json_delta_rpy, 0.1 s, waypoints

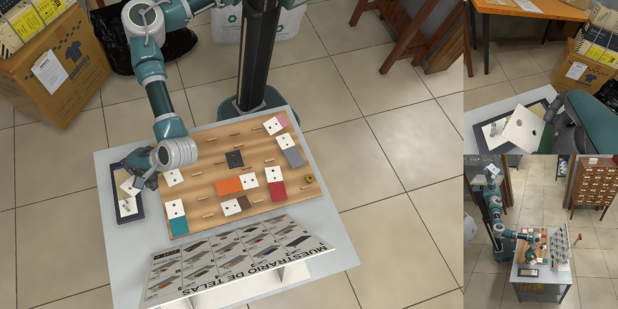R 313 -697 124, 12 -27 -96, -92 -39 -1, 28, tips 16 18 107, 16 77 108, 6 45 63, -11 42 56, -22 41 51. Base. Camera 694 -664 946, -35 25 -90, 53 85 3

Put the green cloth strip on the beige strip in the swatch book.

{"arm": {"position": {"x": -4.7, "y": -25.5, "z": -8.9}, "rotation": {"roll": 4.9, "pitch": 6.6, "yaw": 19.1}, "grip": 0.13, "thumb": {"thumb_x": -0.3, "thumb_y": 10.6, "thumb_z": -3.3}, "index": {"index_x": 1.8, "index_y": -11.1, "index_z": -4.0}, "middle": {"middle_x": 0.0, "middle_y": -1.3, "middle_z": 0.5}, "ring": {"ring_x": -0.2, "ring_y": 0.3, "ring_z": -0.4}, "little": {"little_x": 0.4, "little_y": 0.0, "little_z": 0.1}}, "base": {"forward": 0.0, "left": -0.1, "turn_left": 0.0}}
